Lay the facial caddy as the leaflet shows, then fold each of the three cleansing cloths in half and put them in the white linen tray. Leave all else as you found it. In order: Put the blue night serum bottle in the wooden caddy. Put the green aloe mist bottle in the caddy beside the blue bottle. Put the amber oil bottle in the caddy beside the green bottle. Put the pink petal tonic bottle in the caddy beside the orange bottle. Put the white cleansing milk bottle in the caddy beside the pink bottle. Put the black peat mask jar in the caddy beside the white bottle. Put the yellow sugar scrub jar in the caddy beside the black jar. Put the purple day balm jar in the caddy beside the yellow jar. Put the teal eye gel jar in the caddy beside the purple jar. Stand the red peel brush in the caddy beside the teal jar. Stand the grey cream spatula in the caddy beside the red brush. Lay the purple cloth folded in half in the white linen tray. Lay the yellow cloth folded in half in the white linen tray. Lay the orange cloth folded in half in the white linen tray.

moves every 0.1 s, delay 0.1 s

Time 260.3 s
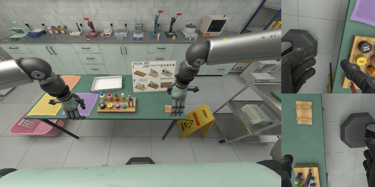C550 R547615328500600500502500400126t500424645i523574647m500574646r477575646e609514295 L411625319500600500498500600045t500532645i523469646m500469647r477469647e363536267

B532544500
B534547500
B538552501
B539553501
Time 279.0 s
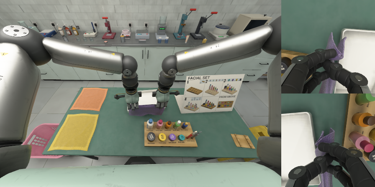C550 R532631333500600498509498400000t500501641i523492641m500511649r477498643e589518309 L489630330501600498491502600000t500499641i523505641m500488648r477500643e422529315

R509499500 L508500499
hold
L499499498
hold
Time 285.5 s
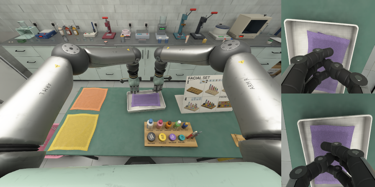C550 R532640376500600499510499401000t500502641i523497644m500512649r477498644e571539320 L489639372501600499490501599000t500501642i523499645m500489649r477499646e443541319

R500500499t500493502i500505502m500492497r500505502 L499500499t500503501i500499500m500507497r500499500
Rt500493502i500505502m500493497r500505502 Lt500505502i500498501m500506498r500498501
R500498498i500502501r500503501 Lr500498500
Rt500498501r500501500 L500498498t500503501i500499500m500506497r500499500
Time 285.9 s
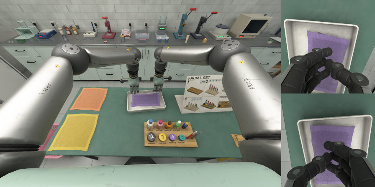C550 R532641376500600498510498401000t500497642i523502646m500510649r477502646e571539319 L489640372501600498490502599000t500502642i523498646m500490649r477498646e443541319

hold
Rm500495498 Lt500501500
Lm500505498
R499501498t500498500i500501500m500496498 L500502498t500502500m500504498
R499505497t500493501i500506501m500501499r500506501 L501506498t500507502i500494501m500498499r500494501
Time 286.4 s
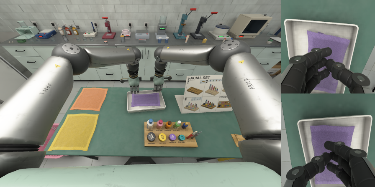C550 R532641376500600498510498401000t500496643i523502646m500509649r477503646e570539320 L489639372501600498490502599000t500504643i523497646m500491648r477497646e443541319

R499510496t500486502i500512501m500507499r500512501 L501510498t500514502i500488501m500492499r500488501
R500513496500501500500t500485502i500513501m500510499r500513501 L502513498501501500500t500515501i500487500m500490499r500487500
R500515496500502500500m500508499 L503515498t500511501i500491500m500492500
R500516496t500494500i500505500r500505500 L504517497500502500500i500495500m500496500r500495500
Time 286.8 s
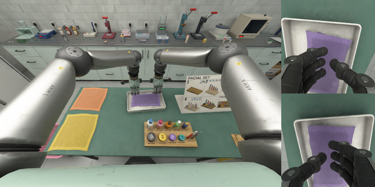C550 R532646375500600498509498400014t500484644i523514647m500516647r477514647e571543320 L490645372501600499491501600015t500516644i523486646m500484647r477487646e444545319

R500518495501502500500t500498500m500501500 L504519497t500502500
R499520495 L503520497500501500500m500500499
R499520496500501500500 L502521497500501500500
R500519497500501500500t500501501m500499500 L502520498500501500500
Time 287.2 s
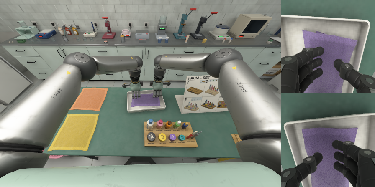C550 R531654374500600498507498400020t500480645i523517647m500518647r477517647e570548321 L491653371500600498493502600020t500519644i523483646m500482647r477484646e447551319

R499517497 L502518498t500499501m500501500
R500515497t500501500 L501515498
R500512498 L500512498
R500510498 L500511498501501500500
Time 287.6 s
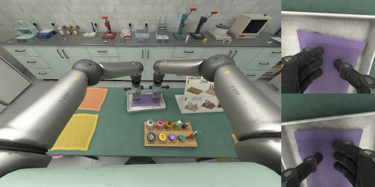C550 R531661373500600498506498400019t500481645i523517647m500517647r477517647e570552321 L492660371500600498493502600019t500519645i523483646m500482647r477484646e450555319

R499508498 L500509498
R500507499 L499506499
R500504499 L499504499
L499502498
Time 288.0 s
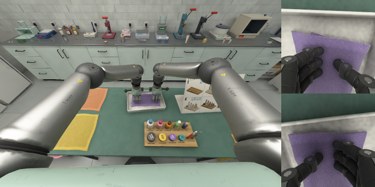C550 R531665373500600498506498400018t500482645i523517647m500517647r477517647e569555321 L493665371500600499494501600018t500518645i523483646m500483647r477483646e451558319

hold
hold
R500501500 L498501500r500499500
R499501502 L498501502
R499501503t500499501 L498501503t500501499
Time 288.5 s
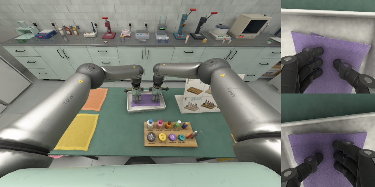C550 R531665373500600498506498400018t500482645i523517647m500517647r477517647e568555321 L493665372500600499494501600017t500518645i523483646m500483647r477483646e451558319

R499501504i500501500m500499499 L498501504
R499501504 L499501503t500502500i500500501
R499501503 L499501503
R499501503r500501500 L498501503t500502501
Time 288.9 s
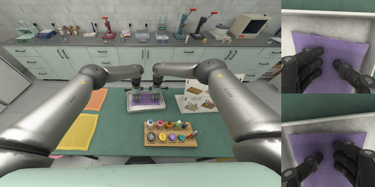C550 R531665376500600498506498400017t500482645i523517646m500517646r477517647e566556321 L493665374500600498494502600017t500518644i523483647m500483647r477483646e454559318

R500501503t500498500 L498501503
L499501502r500500501
R500501500
Rm500500501
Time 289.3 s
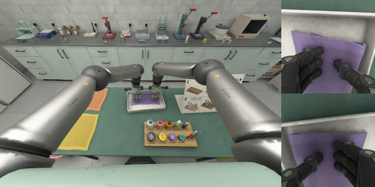C550 R531665377500600498506498400017t500482645i523517646m500517646r477517646e564556322 L492665376500600498494502600018t500519644i523483647m500483647r477483647e456560318

hold
Ri500500501 L499501498
R500501497r500500501 L499501496500499500500t500502501i500500499
R500501495500499500500 L499501493
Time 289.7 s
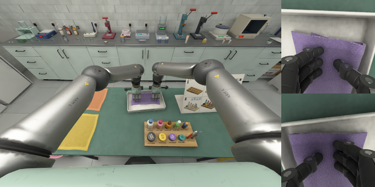C550 R531665377500600498506498400018t500481645i523517647m500517647r477517646e564556322 L492665375500600498494502600018t500519645i523483647m500483646r477483647e456560318

R500501494t500499501r500500501 L500501491500498500500t500501501
R500501493500498500500m500501500 L500501490r500499500
R500501492i500501500 L500501490500499500500i500498501m500499501
R501501492499498500500m500502500 L500501490500499500500t500499500
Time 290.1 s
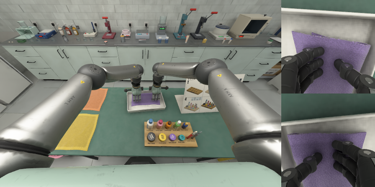C550 R531665375500600499508499400018t500480645i523516647m500516646r477516647e566555321 L493665373500600499492501600018t500520645i523484646m500484646r477484647e453559319

R501502493i500502500 L500501491499498500500
R501502493500499500500t500501500r500502500 L500501491499498500500r500498500
R500501493500498500500i500503501m500502501 L500502491m500498501
R501501493 L500501490500499500500t500499500i500498501
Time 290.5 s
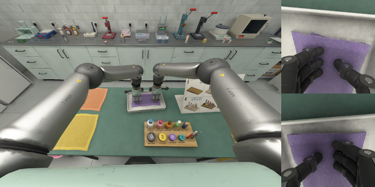C550 R531665373500600499510499401018t500480645i523516646m500516646r477516647e568555321 L493665370500600499490501599018t500519645i523483646m500484647r477484646e450558319

R501502493m500502501 L500501490500498500500m500498500
R500501493500499500500 L500501491
R500500495 L500500494499499500500r500498501
R500498496499499500500t500501500i500503501r500502501 L499498497
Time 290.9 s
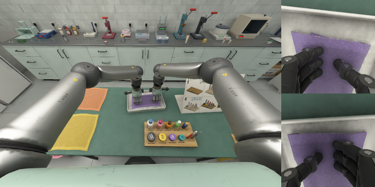C550 R531665372500600499512499401018t500481645i523517646m500517647r477517646e570554321 L493665367500600499488501599018t500519645i523483647m500483647r477483646e447557319

R500495497t500501499 L499496497
R500493498500500500500t500499499i500504500m500503500r500503500 L499494497t500501499i500498500m500498500r500498500
R501491496502500500500t500495499i500507500m500505500r500505500 L499491497501500500500t500505500i500495500m500495500r500495500
R501490493503500500500t500491500i500507500m500507500r500507500 L499490495503500501500t500508500i500493500m500492500r500493500
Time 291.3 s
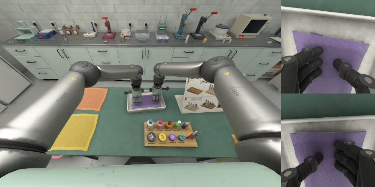C550 R532663371500600499513499401021t500480645i523521647m500520647r477520647e572552320 L493662366500600499488501599021t500520645i523481647m500481647r477481647e446556319

R502492490505501500500t500489501i500508500m500509500r500509500 L499492491505501501500t500511500i500491500m500490500r500491500
R502495487507501501500t500490501i500507500m500508500r500508500 L499495488507502501500t500510500i500492500m500492500r500492500
R502497487507501501500t500494500 L498497488507501501500
R501498488506501501500 L499497489506501500500
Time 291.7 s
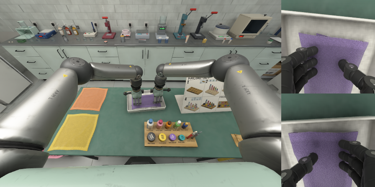C550 R532661367499600507511507401040t500471645i523528647m500528647r477528647e579550319 L493660363499600507489493599040t500529645i523472647m500472647r477472647e441553320

R501499490504501501500 L499498491505501500500
R500499492503501501500t500499500 L498499493504500500500
L499500495
R499499498
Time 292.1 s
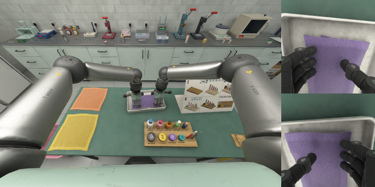C550 R533660364498599513510513401043t500469645i523530647m500530647r477530647e585549317 L492660360499599514490486599044t500532645i523470647m500470647r477470647e436551320

hold
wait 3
L498499498
R499499499
L498500499
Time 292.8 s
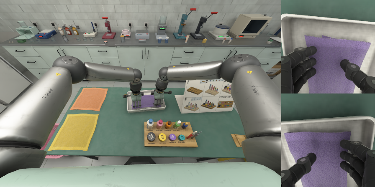C550 R533660364498599513510513401043t500469645i523530647m500530647r477530647e585549317 L492660360499599513490487599044t500532645i523470647m500470647r477470647e435551320

hold
hold
R500504496e497501501 L500503497
R500508495 L500507495
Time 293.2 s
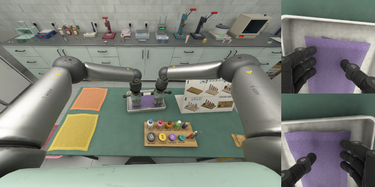C550 R533661364498599513510513401043t500469645i523530647m500530647r477530647e585549317 L492660360499599513490487599044t500532645i523470647m500470647r477470647e435552320

R500508496 L500508496
R499507498 L500506498
R499506498 L500505499
R500504499 L499504500
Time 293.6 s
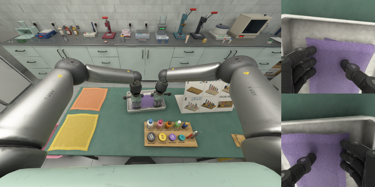C550 R533665362498599513510513401043t500469645i523530647m500530647r477530647e584551317 L492664359499599513490487599044t500532645i523470647m500470647r477470647e436554320

R500501501 L499502501
R499501503 L499501502
R499501504 L499501504
R499501504 L499501505m500499500
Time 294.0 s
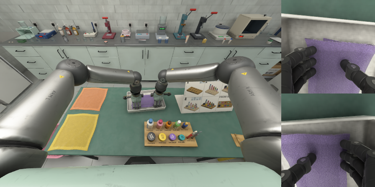C550 R532665364498599513510513401043t500469645i523530647m500530647r477530647e584551318 L492664360499599513490487599044t500532645i523470647m500470647r477470647e436555320

R500501505 L498500504i500499500
R500500505i500500499m500501499r500501499 L498500504i500499500r500499500
R499501504 L499501504i500500499
R499501504 L499501504i500500499r500499499
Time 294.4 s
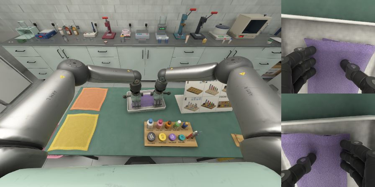C550 R532665366498599512510513401043t500469645i523530646m500530646r477530646e582552318 L492664363499599513490487599045t500532645i523470647m500470647r477470647e437555320

R499500504 L499500504
R499500504i500500501 L499500504
R499500504m500500501 L499500504
R500500504r500499501 L498500503m500501500
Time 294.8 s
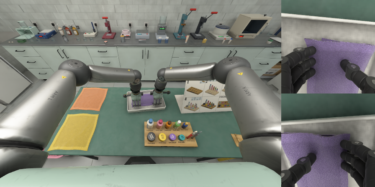C550 R532665368498599513510513401044t500469645i523530646m500530646r477531646e581552319 L491664364499599513490487599045t500532645i523470646m500469647r477469646e438555320

Lr500501501
L499500500
Li500500501
hold
Rt500502500i500498500m500498500r500498500 Lt500498500i500501501m500502500r500502500
R500501498499500499500i500499500m500499500r500499500 L500501498499500500500t500499500m500501500r500501500
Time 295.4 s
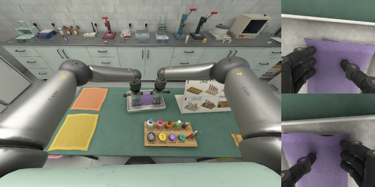C550 R532665369498599513510513401044t500469645i523530647m500530647r477530647e580552319 L491664365499599513490487599044t500532645i523470647m500470647r477470647e438555320

R500502497498500499500t500509498i500496499m500496499r500495499 L500501497497500500500t500489497i500505499m500505499r500505499
R500502497496500500500t500503500i500498500m500498500r500497500 L500502497496500500500t500478493i500511497m500511497r500511497
R500502497495500500500t500504500i500496500m500496500r500495500 L500502497496500499500t500468487i500517496m500517496r500517496
R500501497496500499500i500496501m500496501 L500501497496500499500t500473488i500516496m500516496r500516496
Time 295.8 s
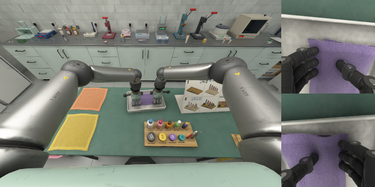C550 R532665368499600508510508401036t500474644i523527646m500527646r477526646e579553319 L491665364499600508490492599023t500519642i523477645m500478645r477478645e439556320

R500501496497500499500t500504500r500495500 L499500497496500500500t500482492i500513497m500513497r500513497
R500501496t500504500i500496500m500496500r500496500 L500499497t500492499i500508499m500509499r500508499
R501501495t500506498 L500499496t500497501i500503500m500508499r500504500
R501501495t500517494i500491498m500491498r500492498 L500499495501500500500t500497501i500501501
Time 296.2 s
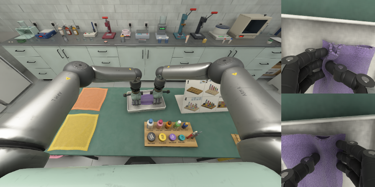C550 R532666367499600504510504401027t500477644i523521646m500522646r477521646e577553319 L491665363499600504490496599003t500504638i523490643m500484645r477489643e441556320

R500501495t500527487i500486495m500486495r500486495 L499500495t500495499i500503500m500510497r500504499
R500501495501500500500t500527487i500485495m500485495r500485495 L499500496t500494498r500505499e501497499
R501500495t500519491i500488496m500488496r500488496 L500500496t500491496i500506498m500513496r500507498e502498499
R501499495i500492498m500487497r500491498 L500500495501500500500t500485492i500508497m500516494r500510496
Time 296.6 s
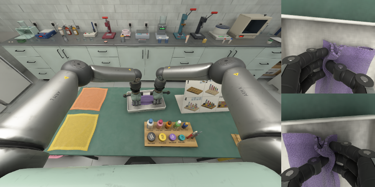C550 R532666365499600505510505401005t500493639i523510643m500515644r477510643e578553319 L492665362499600505490495599002t500505639i523491644m500485646r477490644e440555320

R501499496t500516492i500493498m500486496 L500501494t500484492i500509497m500517494r500511496
R500500496t500517491i500493498r500491497 L500500495t500484491
R500500496t500518491i500493498m500485495 L499501496t500484491
Rt500518490r500491497 L499501497t500483490i500506497m500518493r500510496
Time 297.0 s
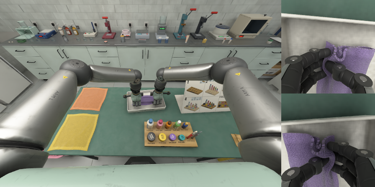C550 R532666364499600505510505401004t500493640i523507643m500515645r477509644e580553319 L492665361499600506490494599001t500504639i523496643m500485646r477492644e439555320

Rt500519490i500493498m500484495 Li500506498
Rr500490496 Lr500511496
Rt500519489i500493497m500483494 Lm500519493
Rt500520489i500492497r500490496
Lr500511495
R501499499t500520488m500482494r500490496 Lt500482489i500506497
R501496499r500489496 L499497499
R500493500r500489495 L499494499
